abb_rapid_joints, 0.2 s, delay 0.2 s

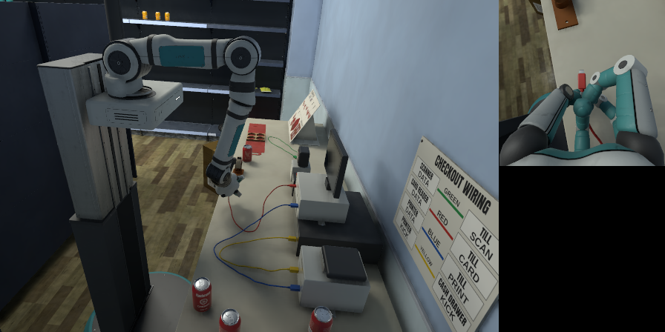R joints 1 78 118 -67 -48 130, 370 168 52, 10 68 -72, 39 -70 -60, 16, tips 0 17 121, 19 -10 106, 6 7 134, 14 -17 88, -7 -3 134. Torso joints 981. Base. Camera 511 -938 760, -5 88 -46, 99 9 5
MoveAbsJ [0.7,77.8,117.8,-67.1,-47.8,129.5], vmax, fine, tool0;
g_MoveTo 15.9;
Set_thumb [0.0,16.7,120.7];
Set_index [18.8,-10.1,106.1];
Set_middle [6.2,6.7,134.1];
Set_ring [13.6,-17.4,87.8];
Set_little [-7.4,-3.0,133.9];
Set_torso [981.2];
Set_base [0.0,0.0,0.0];

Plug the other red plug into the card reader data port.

MoveAbsJ [-8.9,76.1,119.9,-46.1,-49.6,136.6], vmax, fine, tool0;
g_MoveTo 13.7;
Set_thumb [0.0,19.4,117.9];
Set_index [18.9,-10.2,105.4];
Set_middle [-4.2,-0.6,124.3];
Set_ring [12.7,-17.4,92.7];
Set_little [2.5,3.3,125.7];
